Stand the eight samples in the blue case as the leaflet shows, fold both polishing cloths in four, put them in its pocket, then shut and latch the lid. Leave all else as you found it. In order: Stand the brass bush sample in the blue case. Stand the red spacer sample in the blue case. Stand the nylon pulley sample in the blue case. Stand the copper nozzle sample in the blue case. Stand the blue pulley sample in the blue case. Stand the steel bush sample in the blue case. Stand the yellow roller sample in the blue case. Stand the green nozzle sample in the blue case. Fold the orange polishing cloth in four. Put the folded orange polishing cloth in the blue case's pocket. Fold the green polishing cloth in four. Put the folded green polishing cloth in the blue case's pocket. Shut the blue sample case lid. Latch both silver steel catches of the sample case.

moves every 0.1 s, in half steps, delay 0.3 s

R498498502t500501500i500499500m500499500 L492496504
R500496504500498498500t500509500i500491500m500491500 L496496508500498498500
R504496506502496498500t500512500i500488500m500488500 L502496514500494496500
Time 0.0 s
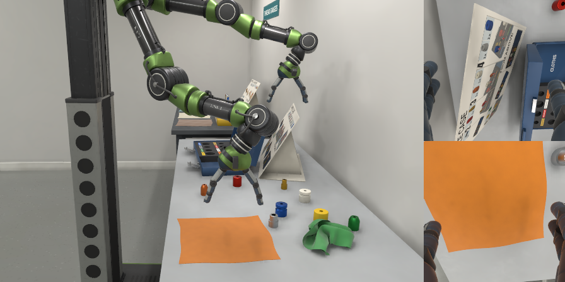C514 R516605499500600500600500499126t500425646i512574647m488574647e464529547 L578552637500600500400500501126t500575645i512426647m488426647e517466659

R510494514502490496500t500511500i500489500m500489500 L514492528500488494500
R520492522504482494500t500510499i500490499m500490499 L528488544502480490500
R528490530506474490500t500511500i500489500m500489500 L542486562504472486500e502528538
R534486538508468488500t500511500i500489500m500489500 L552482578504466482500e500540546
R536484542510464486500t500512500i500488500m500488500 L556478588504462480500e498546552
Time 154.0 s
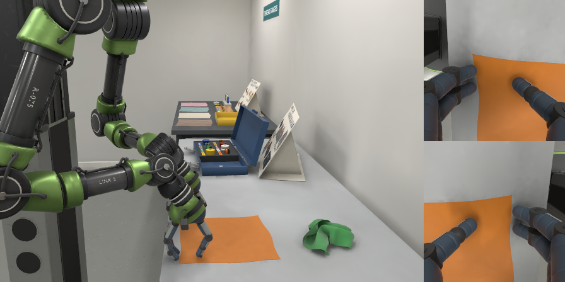C514 R485630469500600500400500494042t500471645i512530647m488529646e399566417 L481630520500600500600500509041t500530645i512471647m488471647e407567583

Rt500504500i500495500m500495500 Lt500496500i500505500m500505500
Rt500504500i500495500 Lt500496500i500505500m500505500
Rt500504500i500495500m500495500 Lt500496500i500505500m500505500
Rt500504500i500495500m500495500 Lt500496500i500505500m500505500
Rt500504500i500495500 Lt500496500i500505500m500505500
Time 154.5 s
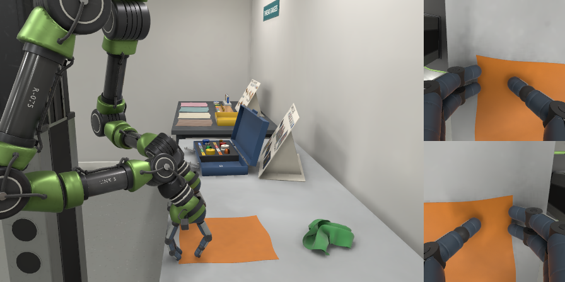C514 R485630469500600500400500494029t500477645i512524647m488522646e399566417 L481630520501600500600499509028t500523645i512478646m488478646e407567583

Rt500504500i500495500m500495500 Lt500496500i500505500m500505500
Rt500504501i500495500m500495500 Lt500496500i500505500m500505500
Ri500495500 Lt500496500i500505500m500505500
Rt500504500i500495500m500495500 Li500505500m500505500
Rt500505500i500495500m500495500 Lt500496500i500505500m500505500
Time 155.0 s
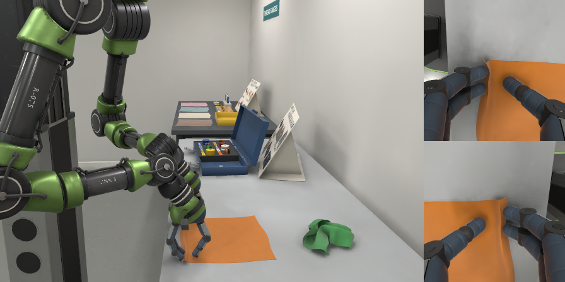C514 R485630469500600500400500494017t500482645i512517647m488515646e399566417 L481630520501600500600499509016t500518645i512485646m488485646e407567583

Ri500495500m500495500 Lt500497501i500505500m500505500
Rt500504500i500495500m500495500 Lt500497501i500505500m500505500
Rt500504500i500495500m500495500 Lt500496500i500505500m500505500
Ri500495500m500495500 L498504502t500496500i500505500m500505500
Rt500504501i500494500m500494500 Lt500495500i500505500m500505500
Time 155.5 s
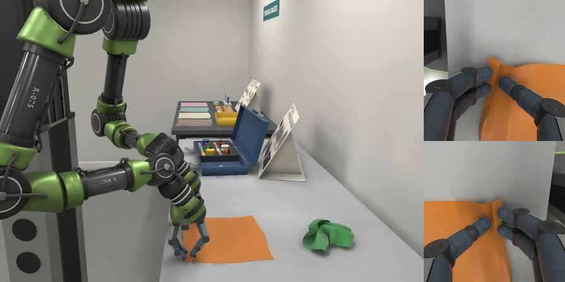C514 R485630470500600500400500494004t500488645i512510647m488509647e399566417 L481630520501600500600499509004t500512645i512491647m488492647e407567583

R500504500500500500500t500505500i500494499m500493499 Lt500500501i500506500m500506500
Rt500501500i500494500m500493499 Lt500496498i500504498m500504498
Rt500509496i500493497m500491496 Lt500487494i500511495m500511495
Rt500518491i500487493m500485492 Lt500479489i500517491m500516491
Rt500524487i500483491m500481490 Lt500477488i500519490m500517491
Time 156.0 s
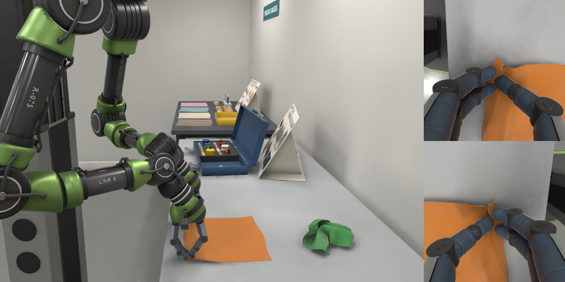C514 R485630470500600500400500494000t500490647i512505647m488506648e399566417 L481630519501600500600499509000t500511646i512495648m488496648e407567583

Lt500479489i500518491
hold
Ri500485492
hold
hold
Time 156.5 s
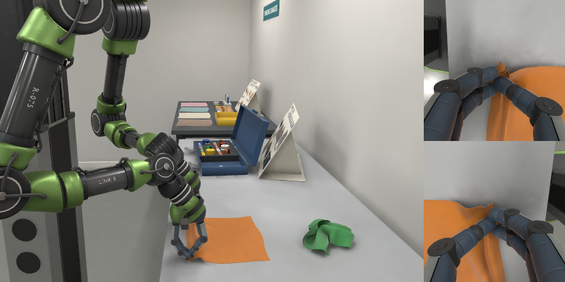C514 R485630470500600500400500494000t500493645i512502646m488503647e399566417 L481630519501600500600499509000t500508645i512496647m488497646e407567583

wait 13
R500502498 L500502502
R500496498 L500496502
R502486498 L502486504
R504476500 L504476504
R508466500500500502500 L508466502500500504500
R512460500500500506500 L512460502500500506500
R518458502498500514500 L518458502498500514500
R522458502498500520500 L522458504498500520500
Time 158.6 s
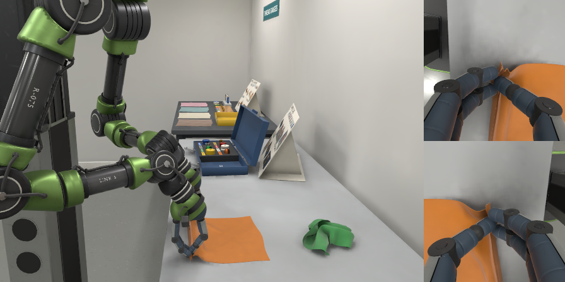C514 R486627470500600500400500494000t500493645i512502646m488503647e399566418 L481627520500600500600500509000t500508645i512496647m488498646e407567583

R528458502498500524500 L528460504498500524500
R532460502496500526500 L532460504498500526500
R534464504496500528500 L534464504496500526500
R534468504496500528500 L534468506496500528500
R534474502496500528500 L536474506498500528500
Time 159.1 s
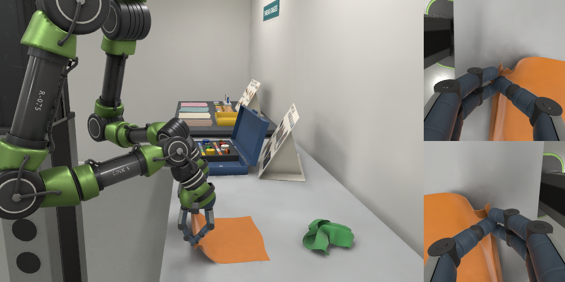C514 R490618470487599499401487494000t500493645i512502646m488503647e405570427 L486619520487599499599513510000t500508645i512496647m488498646e408570572

R536478502496500528500 L536478504498502528500
R536480504496500528500 L536482504498500528500
R536482504498500528500 L536482504498500526500
R534484504498500526500 L534484506498500526500
R532486502498500522500 L530486504498500522500
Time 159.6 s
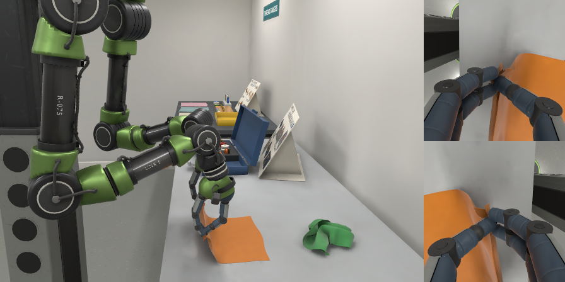C514 R497613471468595497405468495000t500493645i512502646m488503647e421575437 L492613521468595497594532509000t500508645i512496647m488498646e419574560

R524488502498500518500 L524490504498500518500
R514492500498500512500 L516492504498500512500
R506494500
hold
hold
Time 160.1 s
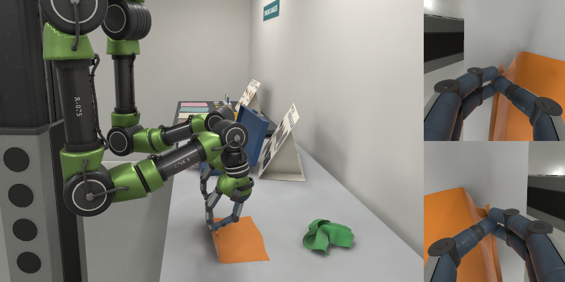C514 R502611471454589496411454495000t500493645i512502646m488503647e434576443 L498611521454589496589546508000t500508645i512496647m488498646e431576554

hold
L498500500
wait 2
R502502500500500502500 L502500500500500502500
R506502500498500504500 L506502502500500506500
R516506500496502510500 L516506502500500510500
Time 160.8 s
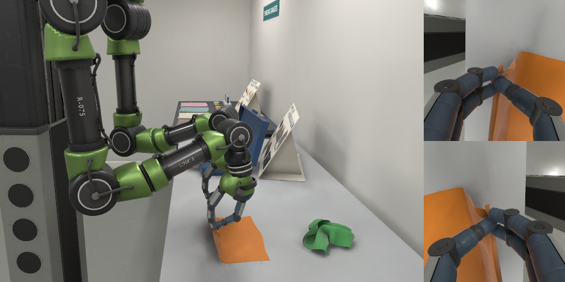C514 R503610471453588496412453495000t500493645i512502646m488503647e436576443 L499610522453588495588547508000t500508645i512496647m488498646e432576553

R526508502496502516500 L524508504498500516500
R536512504494504522500 L534512504498500522500
R542514504494504526500 L542514506498500526500
R544518504494506528500 L544518506498500528500
R544520504494506528500 L546520506496500528500
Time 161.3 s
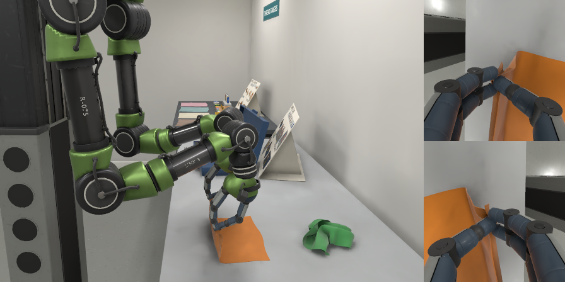C514 R506612472446584495416446497000t500493645i512502646m488503647e443575446 L502612522446584495584554508000t500508645i512496647m488498646e438575551

R544524504494504528500 L544524506496500528500
R544528504496502526500 L542530506496500528500
R542534504496500526500 L542534506498500526500
R540536504496500524500 L540536506498500524500
R536534504498500522500 L536536504498500522500
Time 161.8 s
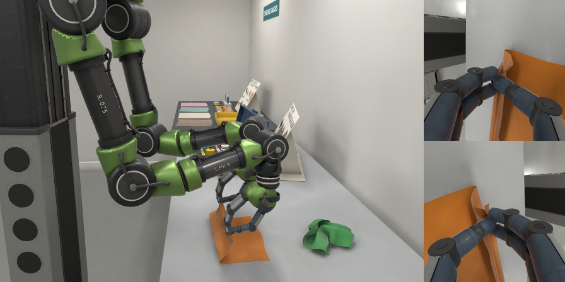C514 R514615472432573494427432501000t500493645i512502646m488503647e459571451 L510615522432573493573568507000t500508645i512496647m488498646e454573547

R532530502498500518500 L530532504498500520500
R522524500498500514500 L522524504498500514500
R516518500 L514516502498500510500
R508510500500500504500 L508510502
R502504500500500502500
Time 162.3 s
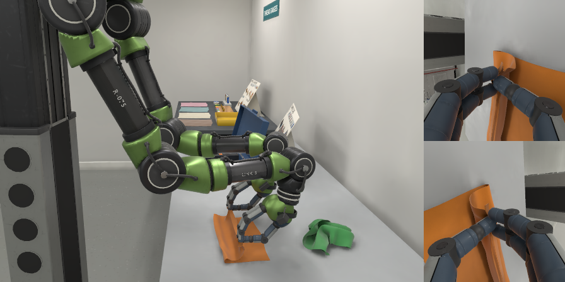C514 R522622473421560493439420503000t500493645i512502646m488503647e474565454 L518622523420560492560580506000t500508645i512496647m488498646e468569545

hold
hold
hold
R502502500 L502500500
R506502500500500500500 L506502502
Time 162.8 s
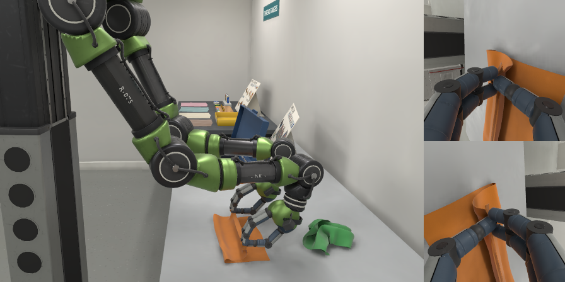C514 R524623473418557492442418503000t500493645i512502646m488503647e476564455 L519624523418557492557582505000t500508645i512496647m488498646e470568545

R512504500500500502500 L512504502500500502500
R516504500 L516504502
R520504502500500502500 L520504502500500504500
R520504502498500502500 L520504504
R518504502498500502500 L518504504500500504500
R514502500500500502500 L514502502
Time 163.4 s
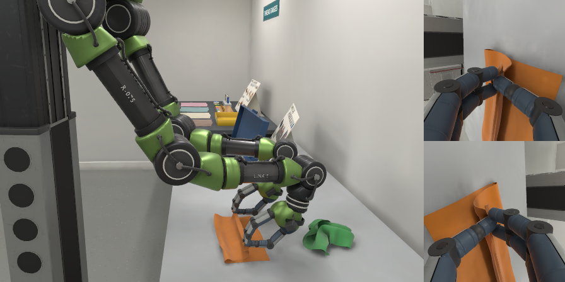C514 R526624473418556493443418503000t500493645i512502646m488503647e480561455 L521624524418556492556583505000t500508645i512496647m488498646e474566544

R508500500 L508502502
hold
hold
hold
Rt500520489m500484491
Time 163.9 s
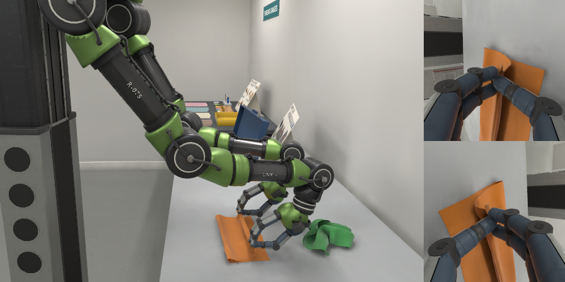C514 R529625474417555492445417503000t500493645i512502646m488503647e485558456 L525625524416554492554584505000t500508645i512496647m488498646e478564544

Rt500513493i500492495m500491494 Lt500487493i500511493m500509494
Rt500500498i500505499m500504498 Lt500500499i500498498m500496499
Rt500490500i500514500m500513500 Lt500509501i500489499m500487500
Rt500488502i500515501m500513501 Lt500511502i500488500m500486501
R498500500t500489502m500511501 Lt500511502i500489501m500488501
Rt500495501i500505501m500505501 Lt500505501i500495501m500495501
Rt500499500 Lt500501500m500499500
